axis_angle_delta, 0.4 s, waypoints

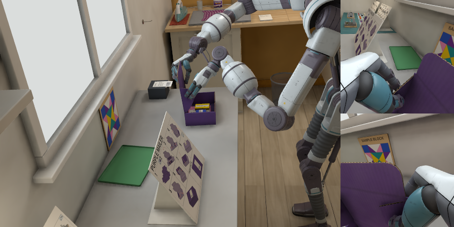R 743 -55 994, -11 67 -73, 99 16 1, 2, tips 21 35 153, 29 58 153, 6 57 152. L 681 116 1002, 61 -11 -79, -14 -99 2, 0, tips 23 -51 152, 30 -74 156, 6 -67 153. Base. Camera 397 1988 1941, 18 -86 -48, -98 -14 -11

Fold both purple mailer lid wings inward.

right position: -0.2 0.6 -0.1; rotation: 0.54 -0.51 0.67 0.3; gripper: 0.0; thumb: 0.1 1.7 -0.4; index: 0.0 -0.6 -0.3; middle: 0.0 -0.3 -0.2
left position: -0.1 -0.7 0.1; rotation: -0.30 -0.26 -0.92 1.6; thumb: 0.0 0.1 0.0; index: 0.0 0.1 0.0; middle: 0.0 0.0 0.0
base: 0.0 0.0 0.0
